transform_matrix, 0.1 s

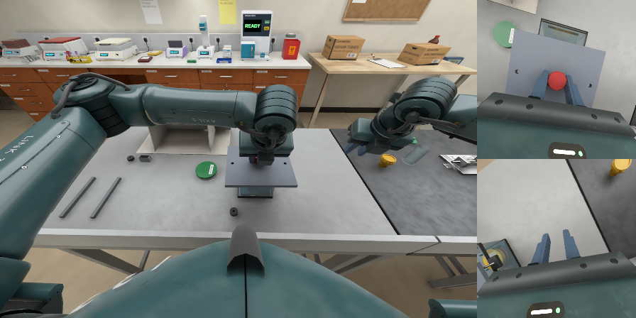R 469 -331 180, 41 -10 -91, -25 -97 0, 26. L 421 -46 185, 42 1 -91, 2 -100 0, 31. Base. Camera 110 2 497, 70 2 -71, 3 -100 0
right matrix: 0.879 -0.251 0.405 0.469 -0.230 -0.968 -0.101 -0.331 0.418 -0.004 -0.909 0.180; gripper: 0.026
left matrix: 0.907 0.021 0.420 0.421 0.018 -1.000 0.010 -0.046 0.420 -0.002 -0.907 0.185; gripper: 0.031
base: 0.000 0.000 0.000

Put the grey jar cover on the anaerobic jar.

right matrix: 0.879 -0.251 0.406 0.469 -0.230 -0.968 -0.101 -0.331 0.418 -0.005 -0.908 0.180
left matrix: 0.907 0.018 0.421 0.419 0.018 -1.000 0.006 -0.050 0.421 0.002 -0.907 0.184; gripper: 0.000
